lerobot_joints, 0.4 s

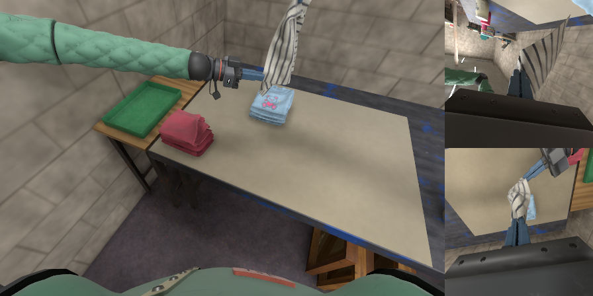R joints 108 45 -85 104 101 -103 85, 747 -195 1370, 9 -4 -99, 41 91 0, 2. L joints 98 35 -112 109 30 18 57, 717 -125 1164, 1 -99 -16, 100 2 -2, 2. Torso joints 770. Base. Head 0 52. Camera 141 -1 1522, 61 0 -79, 0 -100 0
{"right_j1.pos": 108.4, "right_j2.pos": 44.7, "right_j3.pos": -84.6, "right_j4.pos": 104.4, "right_j5.pos": 101.2, "right_j6.pos": -103.3, "right_j7.pos": 85.4, "right_grip.pos": 2, "left_j1.pos": 97.8, "left_j2.pos": 34.8, "left_j3.pos": -112.4, "left_j4.pos": 109.5, "left_j5.pos": 30.3, "left_j6.pos": 18.0, "left_j7.pos": 56.6, "left_grip.pos": 2, "t1.pos": 769.7, "forward.pos": 0.0, "left.pos": 0.0, "turn_left.pos": 0.0, "pan.pos": 0.0, "tilt.pos": 51.5}

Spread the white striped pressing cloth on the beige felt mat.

{"right_j1.pos": 107.2, "right_j2.pos": 45.0, "right_j3.pos": -84.6, "right_j4.pos": 104.8, "right_j5.pos": 101.4, "right_j6.pos": -102.8, "right_j7.pos": 85.5, "right_grip.pos": 4, "left_j1.pos": 96.4, "left_j2.pos": 37.8, "left_j3.pos": -108.6, "left_j4.pos": 117.1, "left_j5.pos": 32.2, "left_j6.pos": -1.5, "left_j7.pos": 55.9, "left_grip.pos": 0, "t1.pos": 769.7, "forward.pos": 0.1, "left.pos": 0.0, "turn_left.pos": 0.0, "pan.pos": -0.1, "tilt.pos": 51.5}
